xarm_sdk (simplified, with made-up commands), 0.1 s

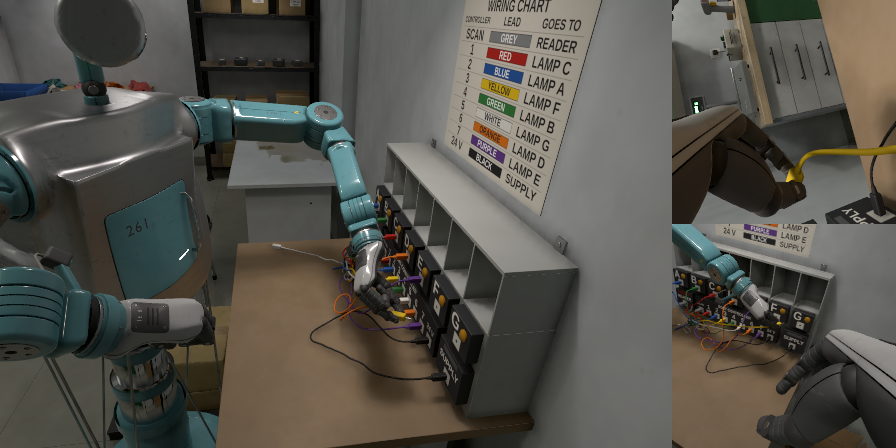R 359 -202 288, -23 46 -86, 83 56 8, 16, tips 16 25 125, 15 69 126, 7 44 74. L 586 100 179, 77 -14 -62, 17 99 -1, 1, tips 16 -35 124, 17 -57 126, 7 -46 62. Base. Camera 691 -535 692, -31 83 -46, 93 36 3
right.set_servo_cartesian([358.6, -201.9, 288.5, 174.8, -30.3, 126.8])
right.set_gripper_position(146)
right.move_thumb(15.6, 24.9, 124.7)
right.move_index(15.2, 69.0, 125.7)
right.move_middle(6.6, 43.6, 74.3)
left.set_servo_cartesian([586.2, 100.1, 178.6, -179.5, 51.8, 170.7])
left.set_gripper_position(13)
left.move_thumb(16.0, -34.9, 124.2)
left.move_index(16.9, -57.1, 125.5)
left.move_middle(6.8, -45.6, 62.3)
base.move(0.0, 0.0, 0.0)

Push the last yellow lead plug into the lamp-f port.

right.set_servo_cartesian([358.6, -201.8, 288.4, 174.8, -30.3, 126.8])
right.set_gripper_position(143)
right.move_thumb(15.4, 24.9, 124.7)
right.move_index(15.2, 69.4, 125.6)
right.move_middle(6.6, 42.9, 73.8)
left.set_servo_cartesian([590.9, 112.4, 174.6, -178.7, 48.4, 179.4])
left.set_gripper_position(0)
left.move_thumb(19.5, -53.8, 117.4)
left.move_index(18.9, -41.2, 119.4)
left.move_middle(6.8, -45.6, 62.4)
base.move(0.0, -0.1, 0.0)
